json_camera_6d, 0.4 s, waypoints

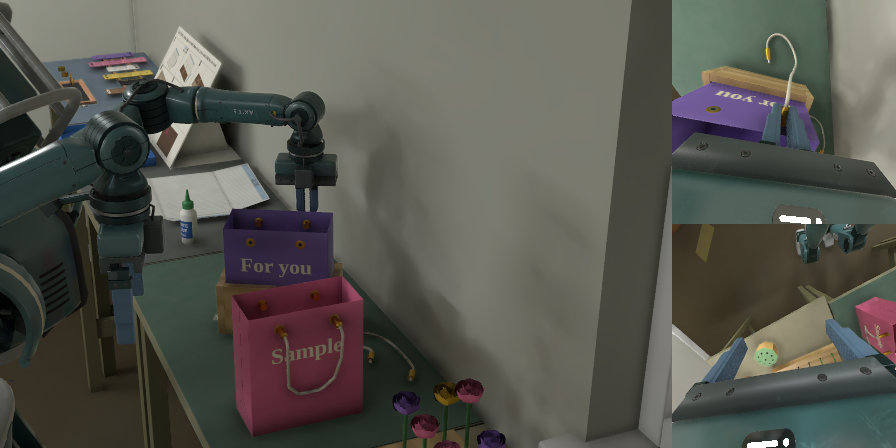R -244 100 1319, 0 92 40, -9 -40 91, 110. L -53 -13 2085, 1 91 42, 100 3 -9, 10. Base. Camera 1884, 0 -91 -40
{"right": {"position": [-0.244, 0.100, 1.319], "rotation": [-0.996, 0.037, -0.078, -0.086, -0.400, 0.913], "gripper": 0.110}, "left": {"position": [-0.053, -0.013, 2.085], "rotation": [0.098, -0.421, 0.902, 0.995, 0.031, -0.094], "gripper": 0.010}, "base": [0.000, 0.000, 0.000]}

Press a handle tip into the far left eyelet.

{"right": {"position": [-0.244, 0.103, 1.316], "rotation": [-0.996, 0.038, -0.077, -0.086, -0.403, 0.911], "gripper": 0.110}, "left": {"position": [-0.052, -0.015, 2.089], "rotation": [0.113, -0.408, 0.906, 0.994, 0.039, -0.106], "gripper": 0.000}, "base": [0.000, 0.000, -0.001]}
